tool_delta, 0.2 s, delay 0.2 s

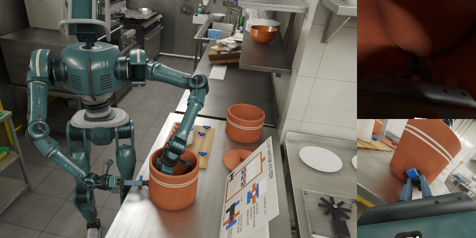R -128 872 917, 100 0 -1, -1 -71 -70, 20. L -54 859 917, -37 93 2, -1 2 -100, 19. Base. Camera 919, 2 51 86, 100 -4 0

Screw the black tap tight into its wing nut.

R500500500500500500516 L500500500499500499481 B500500500
